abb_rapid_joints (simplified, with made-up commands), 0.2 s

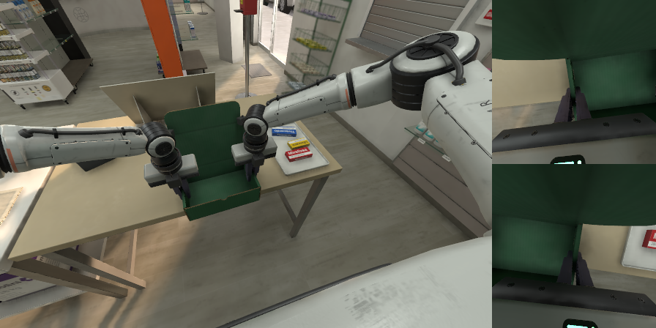R joints 99 26 -126 87 96 -56 56, 524 -159 843, 11 0 -99, 3 -100 0, 9. L joints 95 16 -118 83 92 -62 69, 514 76 847, 11 1 -99, 3 -100 0, 9. Torso joints 390. Base. Head -17 48. Camera 143 -23 1358, 64 -19 -74, -29 -96 0
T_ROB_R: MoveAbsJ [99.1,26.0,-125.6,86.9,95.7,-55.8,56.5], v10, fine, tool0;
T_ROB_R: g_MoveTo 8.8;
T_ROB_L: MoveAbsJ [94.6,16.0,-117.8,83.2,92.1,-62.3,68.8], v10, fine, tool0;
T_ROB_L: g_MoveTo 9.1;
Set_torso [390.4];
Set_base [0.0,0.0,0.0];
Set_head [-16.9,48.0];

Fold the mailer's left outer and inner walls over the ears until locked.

T_ROB_R: MoveAbsJ [98.7,25.9,-125.6,86.6,95.7,-55.6,56.2], v20, fine, tool0;
T_ROB_R: g_MoveTo 4.1;
T_ROB_L: MoveAbsJ [92.7,15.3,-118.5,81.7,91.0,-60.9,68.9], v60, fine, tool0;
T_ROB_L: g_MoveTo 4.1;
Set_torso [389.3];
Set_base [0.0,-0.1,0.0];
Set_head [-16.8,47.9];
